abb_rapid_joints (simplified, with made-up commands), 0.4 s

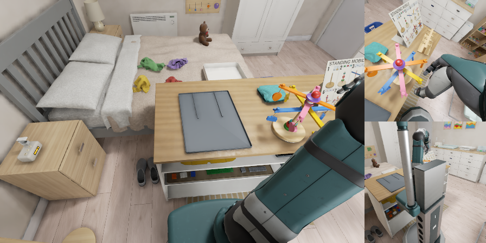R joints 56 15 80 64 42, 393 -439 1162, 26 33 -91, -1 -94 -34, 28, tips 15 17 125, 15 77 126, 6 43 75. Torso joints 577. Base. Head -5 50. Camera 17 165 1525, 64 -6 -77, -10 -100 0
MoveAbsJ [56.3,14.6,80.3,63.6,41.6], v10, fine, tool0;
g_MoveTo 27.7;
Set_thumb [15.1,17.3,124.6];
Set_index [15.5,76.9,125.8];
Set_middle [5.8,43.1,74.5];
Set_torso [577.1];
Set_base [0.0,0.0,0.0];
Set_head [-5.5,50.0];

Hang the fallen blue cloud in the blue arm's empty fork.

Stop;
